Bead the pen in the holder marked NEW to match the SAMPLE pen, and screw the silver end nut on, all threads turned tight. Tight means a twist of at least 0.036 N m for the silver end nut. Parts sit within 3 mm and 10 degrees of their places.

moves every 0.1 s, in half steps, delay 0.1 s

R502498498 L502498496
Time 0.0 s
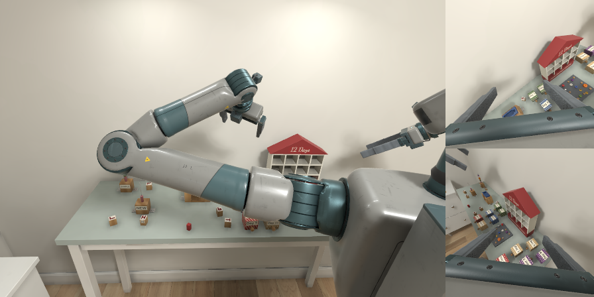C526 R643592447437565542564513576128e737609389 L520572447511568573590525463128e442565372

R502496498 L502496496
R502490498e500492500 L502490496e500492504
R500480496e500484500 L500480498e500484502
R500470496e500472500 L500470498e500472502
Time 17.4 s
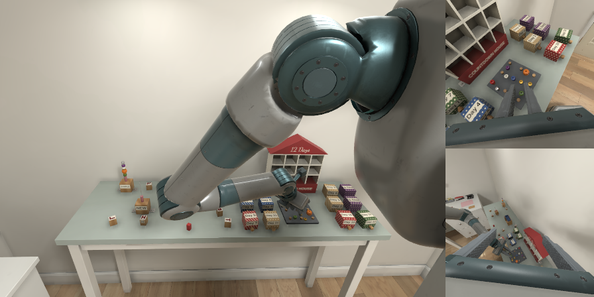C526 R612518438431565532551513585128e713534396 L582653429546578543569500427024e475591364

hold
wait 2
L502510498
L502522498502500500500
L502530496
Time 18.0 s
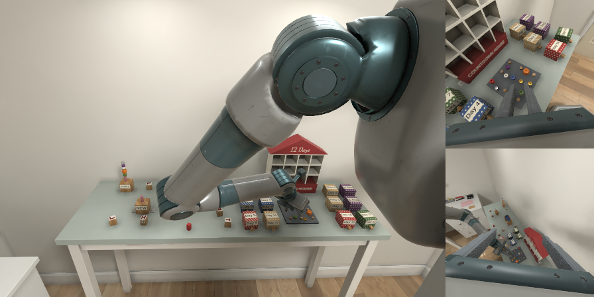C526 R612517438431565532551513585128e713534396 L582654429546578542568500427024e475591364

L502530496
L500526498
L500522498
L498514500
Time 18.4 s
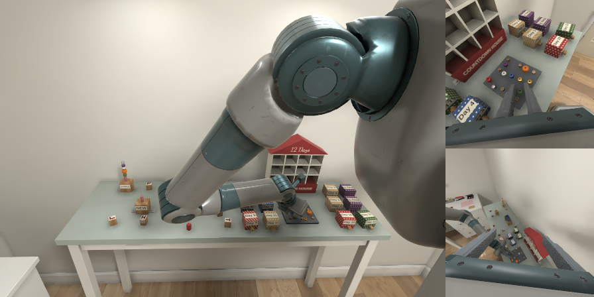C526 R612517438431565532551513585128e713534396 L583659429546578543568500427024e476592363

L500506498
hold
L500498498500500500497
L500498498500500500496
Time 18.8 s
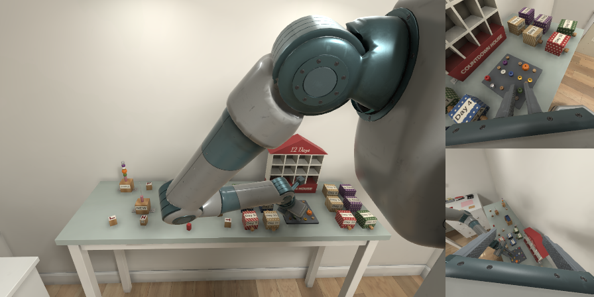C526 R612517438431565532551513585128e713534396 L582661429546578543568500427024e477592363

L500498498500500500497
hold
L500498500500500500497
hold
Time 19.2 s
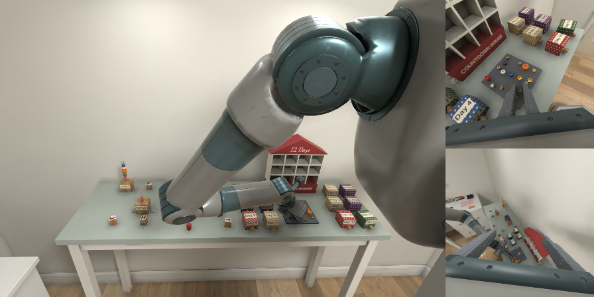C526 R612517438431565532551513585128e713534396 L582661429546578543568500427015e477592363

L500498498500500500497
hold
hold
L500498498500500500496
L500498498500500500508
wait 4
L500472500
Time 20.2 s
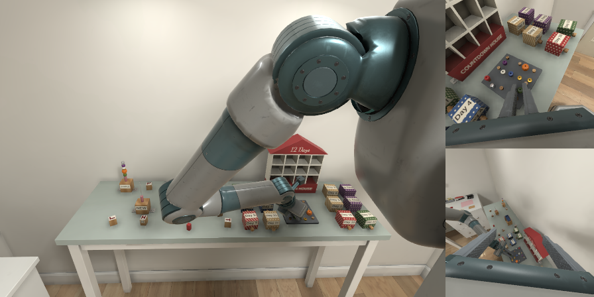C526 R612517438431565532551513585128e713534396 L583661429546578543568500427015e477592363

L500440500
L498402500e482478522
L496380498e480474528
L486368498500496500500
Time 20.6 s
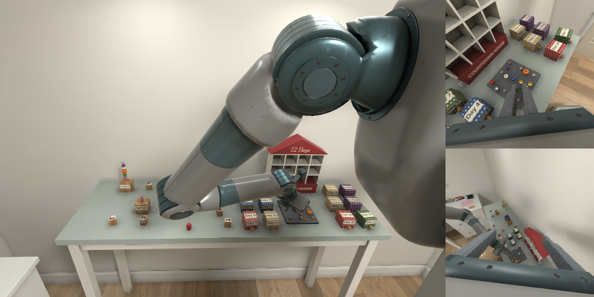C526 R612517438431565532551513585128e713534396 L582648429546578543569500427015e474589365

L468368500500492500500
L438384504500482500500
L410404507500474500500
L384434509500466500500e432456469
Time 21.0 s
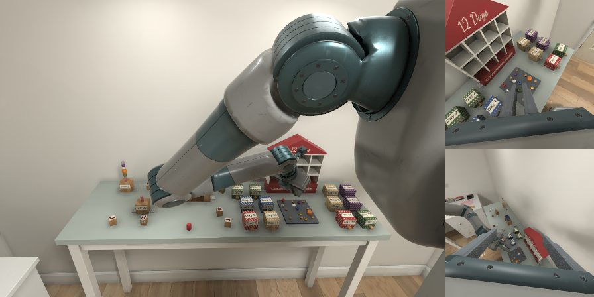C526 R612518438431565532551513585128e713534396 L574628430542578547574500433015e466582368

L368460509500462500500e426454453
L358482511502460500500e428450443
L356492511502458502500e428446443
L354498513502458502500e432442445
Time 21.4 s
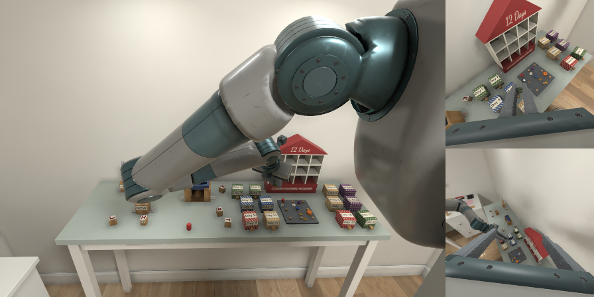C526 R611517438431565532551513585128e713534396 L551623432531578555587500451015e453574359

L354498513500458502500e436440448
L354498511500458500500
L354498509500456500500
L354500509502456502500
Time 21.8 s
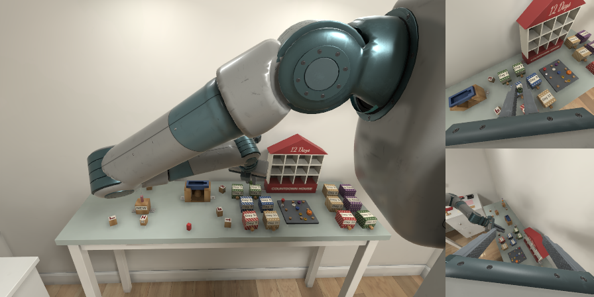C526 R611518438431565532551513585128e713534396 L526623434517578560597499474015e442562350

L354498509502456502500
L354498509502458502500
L354498507500458502500e460428474
L354498507500458502500e466430480
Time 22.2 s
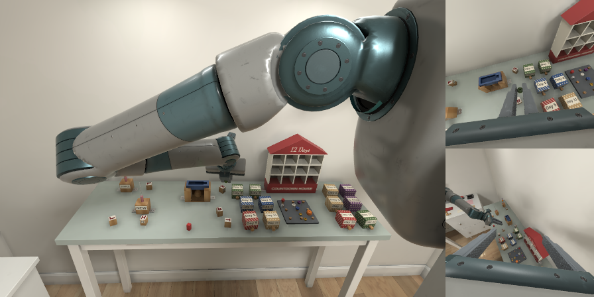C526 R611517438431565532551513585128e713534396 L502623435501578563600500498015e434549345

L354498507500458502500e470432484
L354496505500458502500
L354498505500458500500
L354498505500456500500
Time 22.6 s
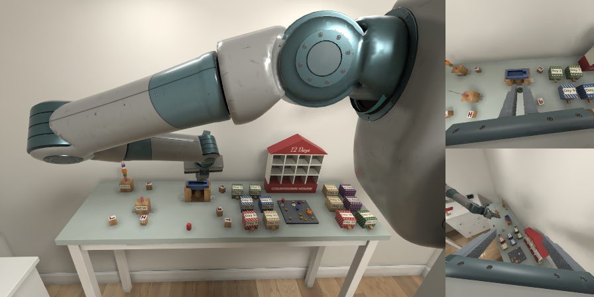C526 R611517438431565532551513585128e713534396 L474623437484578561597500525015e429536343

L354498505500456502500
L354496505500456502500
L354496503500458502500
L356496501500458502500
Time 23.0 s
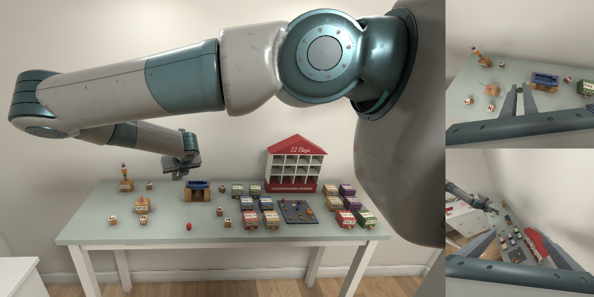C526 R611517438431565532551513585128e713534396 L452623438472578556589500546015e426525345

L356496501500458502500
L364496501500460502500
L376494501502464500500
L404494499502470500500
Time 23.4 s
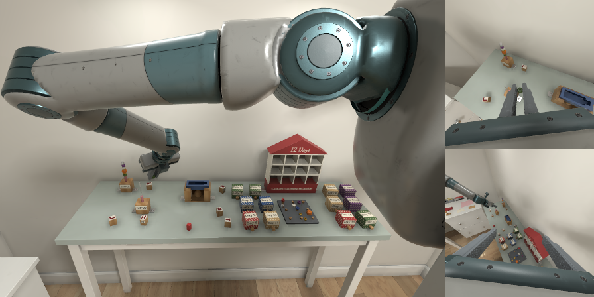C526 R611517438431565532551513585128e713534396 L429624439459578548576500565015e426518347

L432496499500480502500
L462502496500488502500
L484506496
hold
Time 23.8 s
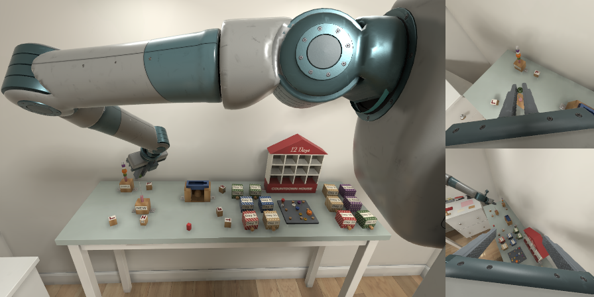C526 R611517438431565532551513585128e713534396 L420624439455578544570500572015e426519347

hold
L502498498
hold
hold
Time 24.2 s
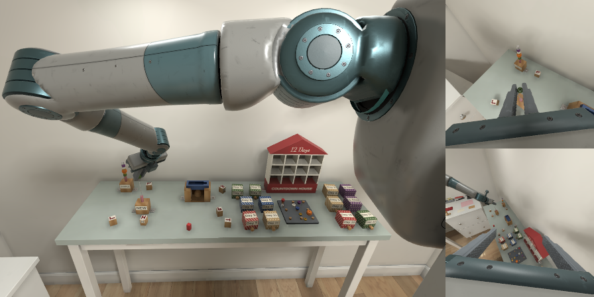C526 R611517438431565532551513585128e713534396 L420625439454578544569500572015e426520346

hold
hold
hold
L504494496
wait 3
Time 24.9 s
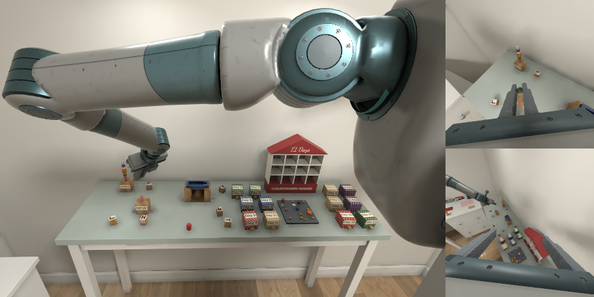C526 R611517438431565532551513585128e713534396 L420624439454578544569500572015e426519347

hold
L502498494500500500509
L504498490
L504500486
L506500484
L506500484
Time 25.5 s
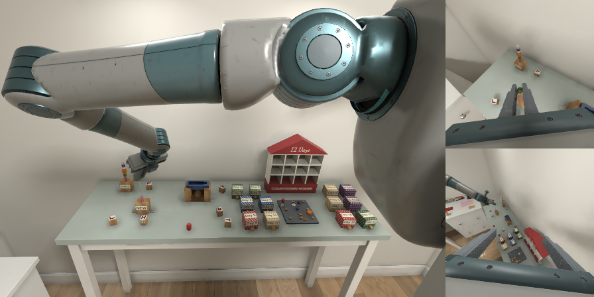C526 R611517438431565532551513585128e713534396 L421625438455578544569500572015e426518347

L506502488
L504502490
L502504494
L502504496
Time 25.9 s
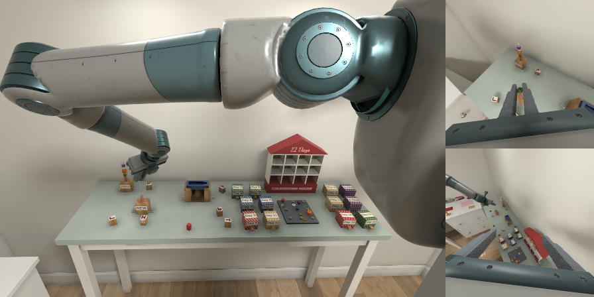C526 R611517438431565532551513585128e713534396 L421626436455578544569500572015e426518347

L502506496
L502506496
L500506498e502526490
L500508498e502528488
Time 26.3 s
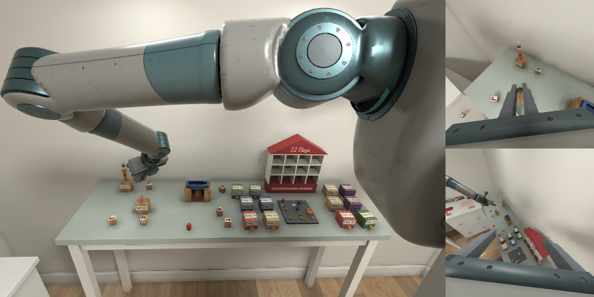C526 R611517438431565532551513585128e713534396 L421627436455578544570500572015e426520346

L502510498
L502510496
L502510498
L502510496
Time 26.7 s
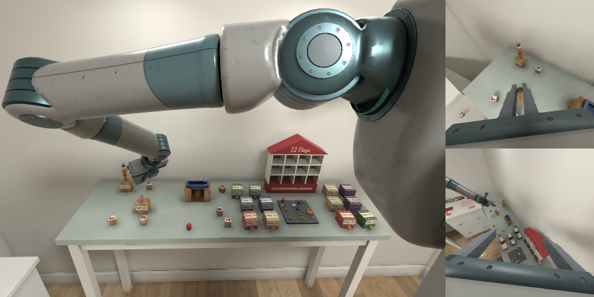C526 R611517438431565532551513585128e713534396 L421629436455578544570500572015e426524344

L502512496
L500510496
L500512498
L502512498
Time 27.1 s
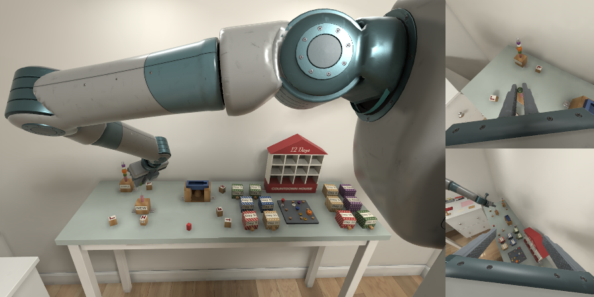C526 R611517438431565532551513585128e713534396 L421631436455578544569500572015e427527343

L502512498
L502510498
L502512496
L502512496
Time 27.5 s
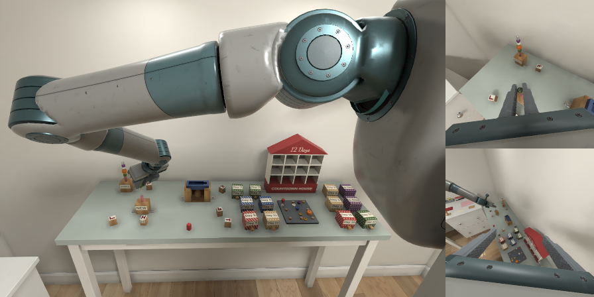C526 R611517438431565532551513585128e713534396 L421634436455578544569500572015e427531342

L502512496
L500510498
L500512498
L502512498
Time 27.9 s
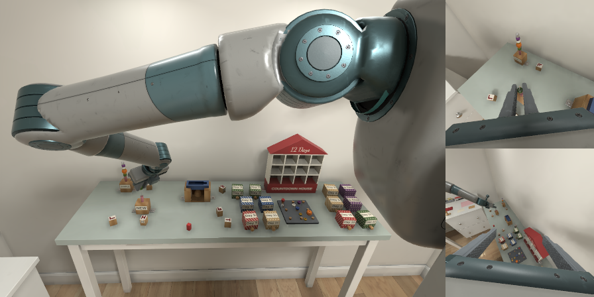C526 R611517438431565532551513585128e713534396 L421636436455578544570500572015e428534342

L502512498
L502510498
L502510498
L502512498
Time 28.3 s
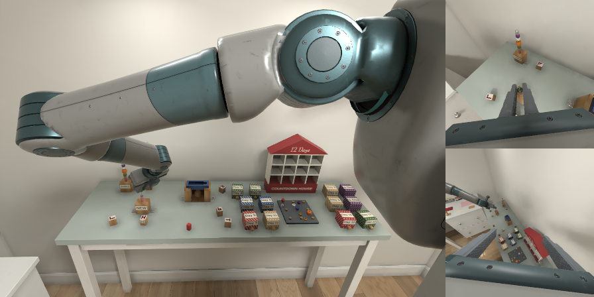C526 R611517438431565532551513585128e713534396 L421639436455578544569500572015e429536341

L502512498
L500512498
L502510498
L502510496
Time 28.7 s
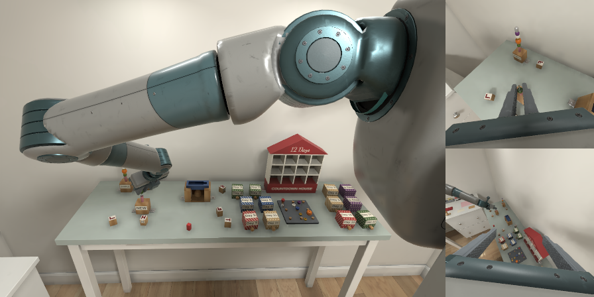C526 R611517438431565532551513585128e713534396 L421641436455578544570500572015e429539341

L502508496
L502506496
hold
hold
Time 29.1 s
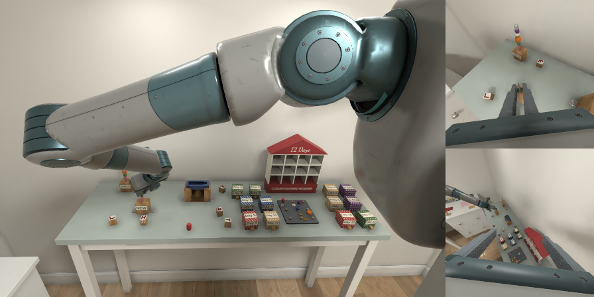C526 R611517438431565532551513585128e713534396 L421643436455578544569500572015e430541341

hold
L502498498500500500511
hold
L502494496
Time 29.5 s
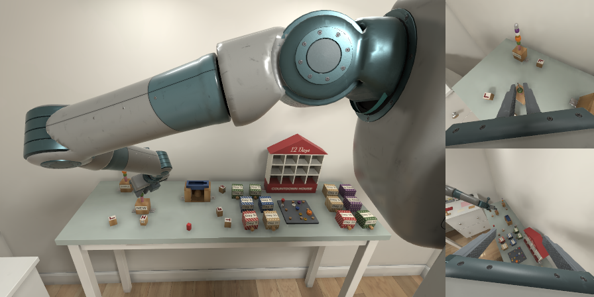C526 R611517438431565532551513585128e713534396 L421643436455578544569500572026e430541341

L512474486
L524450474
L536428464
L546416458500500500497
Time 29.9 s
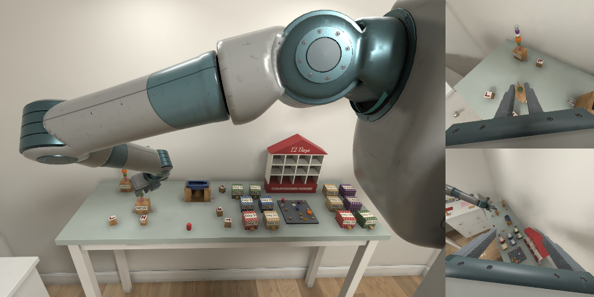C526 R611517439431565532551513585128e713534396 L423639434455578544569500572026e428533341

L560416458
L578424463498502498500
L602448477496506498500
L624472489494510496500
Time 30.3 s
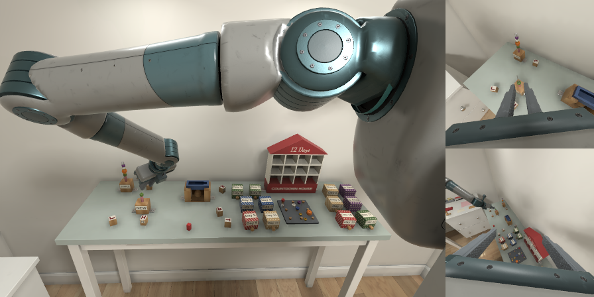C526 R611517438431565532551513585128e713534396 L434626427455578544570500571023e425518346

L638492499494512496500
L644498503494514496500
L646500507494514496500e546656490
L648500509494516496500
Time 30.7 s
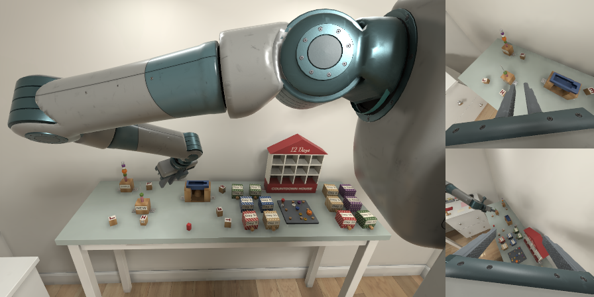C526 R611517438431565532551513585128e713534396 L456624427460580544575501566023e429539342

L648502509494514496500
L648502507494514496500
L648502507494514496500
L646502507496514496500
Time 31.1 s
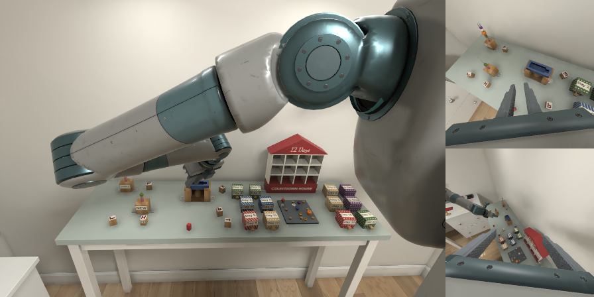C526 R611518438431565532551513585128e713534396 L480625429465583544580502560023e440561346

L646502507496514496500e592608553
L646502507494514496500e598602557
L648502507494514496500e604594561
L646502507494514496500e608582563
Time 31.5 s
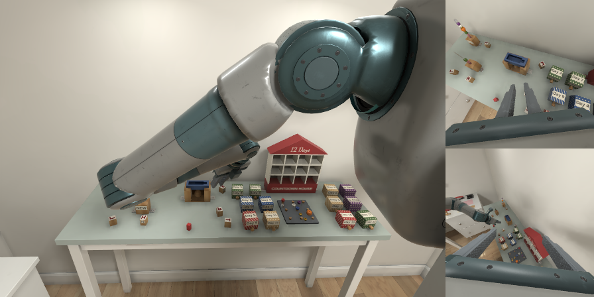C526 R611517438431565532551513585128e713534396 L505626431471585544585502553023e456578356

L646502507494514496500e610574563
L646502505494514496500e614564561
L646502505494514496500e616556561
L646502505494514496500e618548559
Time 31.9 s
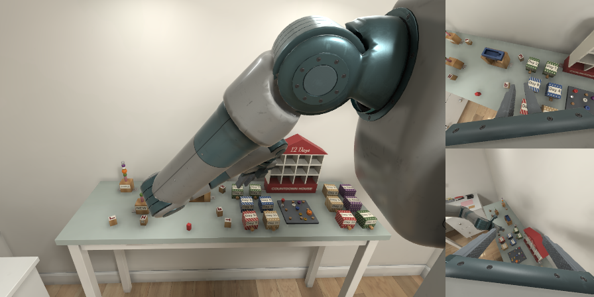C526 R611518438431565532551513585128e713534396 L529626432476587543589502546023e475590366

L644502505494514496500e620542557
L646500505494514496500e620534553
L644502505494516496500e620528549
L644504507494514496500
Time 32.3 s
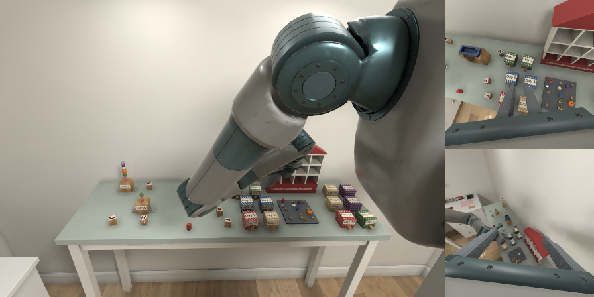C526 R612518438431565532551513585128e713534396 L553627434481589542592502539023e495596375

L640518505494514496500
L636534505496514494500
L616558503496512494500
L592576503496510496500
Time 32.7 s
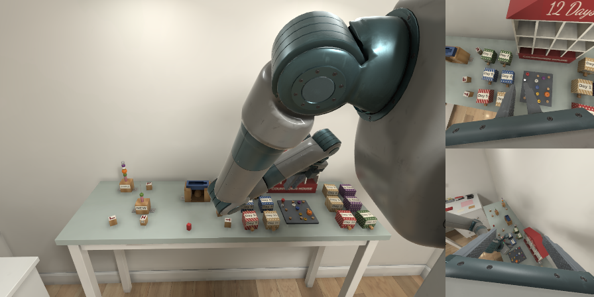C526 R612518438431565532551513585128e713534396 L577631435486591540595501531023e513599380

L562592502
L538596500500504498500e522516474
L518586498
L506566498
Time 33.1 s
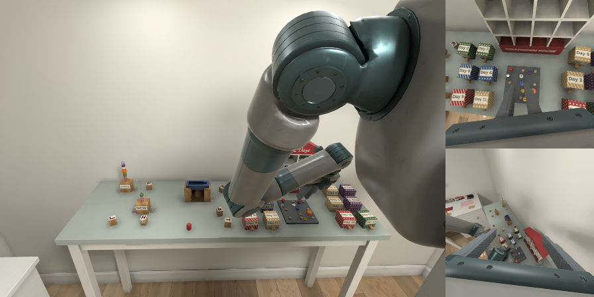C526 R612517438431565532551513585128e713534396 L588646436488591539596501528023e519601377

L500542498500502498500
L498524498
L498512498
hold
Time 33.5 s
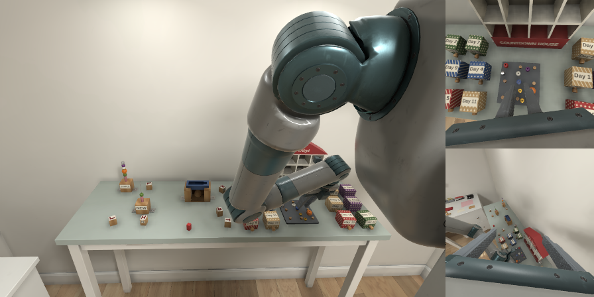C526 R612517438431565532551513585128e713534396 L589653435488591539596501527023e519602376

hold
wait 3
L496500500
hold
hold
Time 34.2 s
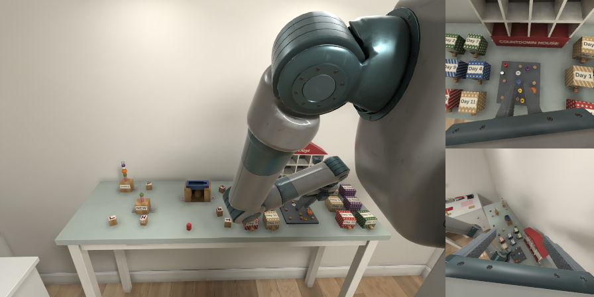C526 R612518438431565532551513585128e713534396 L588654436489591539596500527023e518602376

L496500498
hold
hold
hold
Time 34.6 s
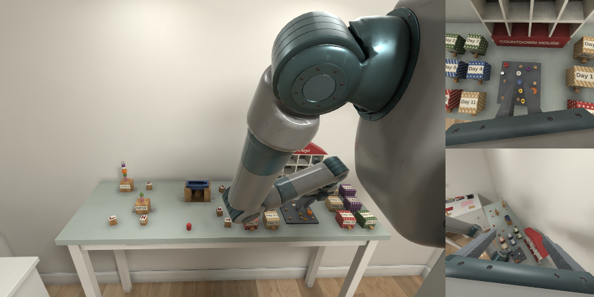C526 R612517438431565532551513585128e713534396 L588654436489591539596500527023e518602375

L498510498
L498522496
L496530496
L496530496
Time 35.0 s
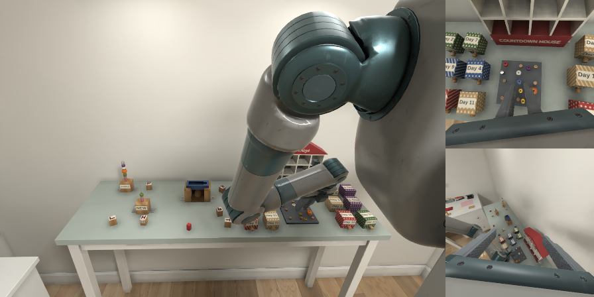C526 R612518438431565532551513585128e713534396 L588658435489591539596501527023e518602375

L498526498
L498522498
L500514500
hold
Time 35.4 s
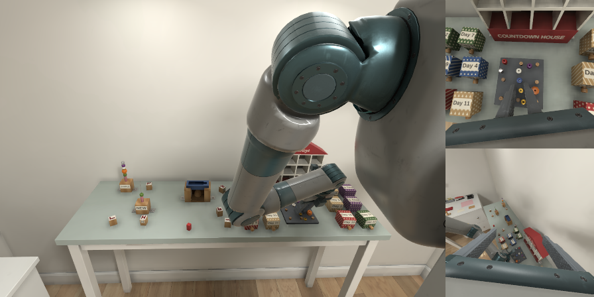C526 R612517438431565532551513585128e713534396 L588661435489592539596500527023e518603374

hold
L498498498500500498497
L498498498500500498496
hold
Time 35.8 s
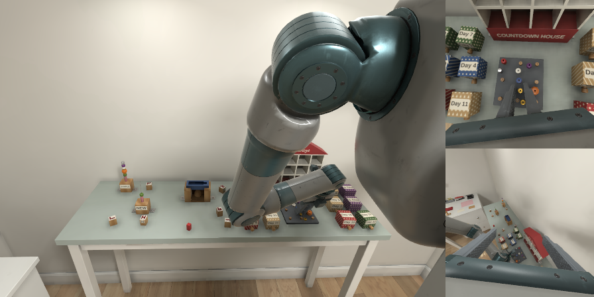C526 R612517438431565532551513585128e713534396 L588661435489592539596500527019e518603374

L498498498500500500497
hold
L500498498500500500497
hold
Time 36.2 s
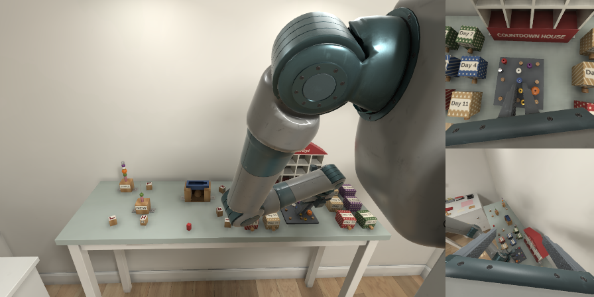C526 R612517438431565532551513585128e713534396 L588661435489592539596500527013e518603374

L500498498500500500497
hold
hold
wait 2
L498470498
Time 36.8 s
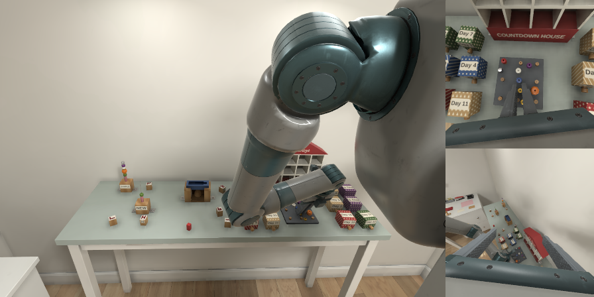C526 R612518438431565532551513585128e713534396 L588661435489592539596500527012e518603374

L498440498
L498402500
L496380498e506486530
L484368498500498500500
